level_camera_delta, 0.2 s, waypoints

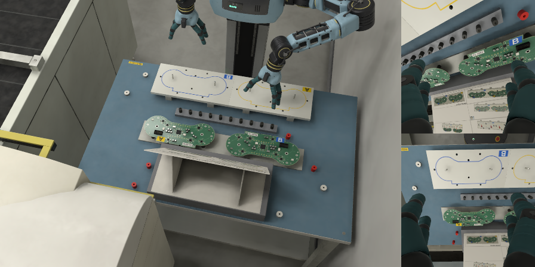R -79 1171 1123, 0 100 0, 97 0 -23, 112, tips 19 -66 131, 19 66 131, -19 66 131, -19 -66 131. L 208 1327 945, -24 93 -28, 78 1 -63, 112, tips 19 66 131, 19 -66 131, -19 -66 131, -19 66 131. Base. Camera 1526, -2 86 50, 100 3 0

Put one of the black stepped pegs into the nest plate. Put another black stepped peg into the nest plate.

R500500500500500500500 L547514550527498477500t500500500m500500500r500500500 B500500500
